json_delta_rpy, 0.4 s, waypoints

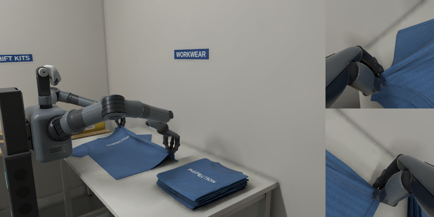R 615 -300 873, 0 -1 -100, 100 0 0, 4, tips 16 31 124, 24 50 125, 6 52 126, -13 48 121. L 611 327 875, -1 -1 -100, -100 0 1, 1, tips 19 -41 122, 25 -59 125, 6 -58 125, -13 -51 121. Base. Camera -221 -1450 1405, 55 81 -20, 82 -57 -3

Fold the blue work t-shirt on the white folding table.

{"right": {"position": {"x": 0.4, "y": 0.5, "z": 36.7}, "rotation": {"roll": 0.0, "pitch": 0.1, "yaw": 0.0}, "grip": 0.00, "thumb": {"thumb_x": 5.3, "thumb_y": 33.9, "thumb_z": -14.0}, "index": {"index_x": -1.9, "index_y": -19.1, "index_z": -8.9}, "middle": {"middle_x": 0.0, "middle_y": -12.1, "middle_z": -6.2}, "ring": {"ring_x": 0.5, "ring_y": -0.1, "ring_z": 0.0}}, "left": {"position": {"x": 0.5, "y": -0.3, "z": 36.2}, "rotation": {"roll": 0.1, "pitch": 0.1, "yaw": -0.1}, "grip": 0.00, "thumb": {"thumb_x": 2.0, "thumb_y": -22.5, "thumb_z": -10.3}, "index": {"index_x": -1.9, "index_y": 18.4, "index_z": -7.5}, "middle": {"middle_x": 0.0, "middle_y": 10.0, "middle_z": -5.0}, "ring": {"ring_x": -0.1, "ring_y": 0.1, "ring_z": 0.0}}}
